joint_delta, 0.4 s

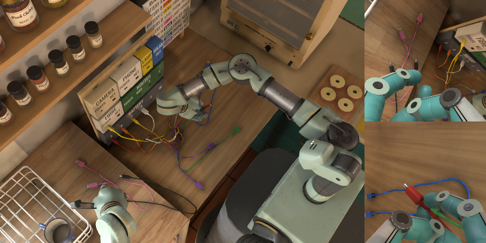R joints 94 8 -117 73 -132 135 123, 502 -165 75, -24 -60 -76, 28 71 -65, 14, tips 0 29 102, 8 2 145, -8 3 145. L joints 128 77 -107 121 -108 77 0, 486 339 298, 58 -27 -77, 70 -32 64, 20, tips 0 -28 101, 12 -7 146, -11 -7 146. Torso joints 385. Base. Camera 148 435 1333, 27 -36 -89, -77 -64 2

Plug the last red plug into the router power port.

R511498499525490489496486t500500500i489499495m510499495 L500500500500500500500501t500500499i501499499m500500500 B500500500
